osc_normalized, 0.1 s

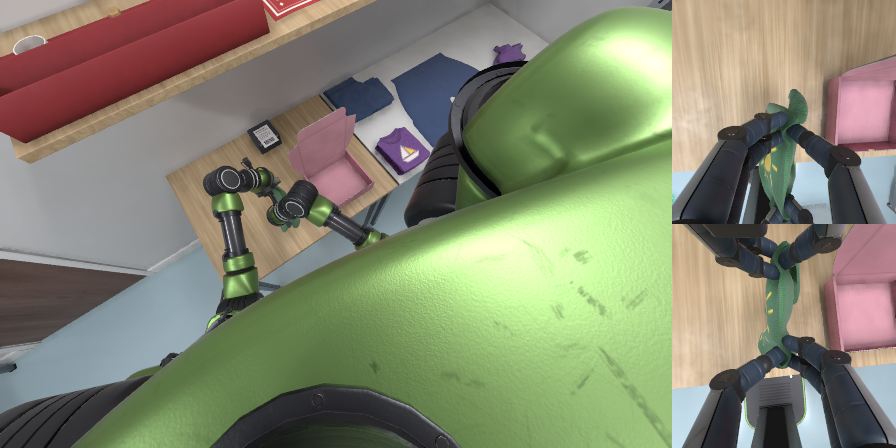R 416 -42 1037, 42 -10 -90, 1 -99 11, 0, tips 0 -7 144, 12 6 148, -12 7 148. L 521 -40 1037, 22 -10 -97, -8 -99 9, 0, tips 0 11 145, 12 -4 147, -12 -3 148. Base. Camera 76 -30 1770, 26 -18 -95, -56 -83 0

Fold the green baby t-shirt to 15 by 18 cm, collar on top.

[0.000, 0.002, -0.044, -0.007, 0.014, 0.000, 1.00, 0.000, 0.000, 0.000, 0.000, 0.000, 0.000, 0.000, 0.000, 0.000, 0.001, 0.000, -0.044, -0.004, 0.011, -0.001, 1.00, 0.000, 0.000, 0.000, 0.000, 0.000, 0.000, 0.000, 0.000, 0.000, 0.000, 0.000, 0.000]
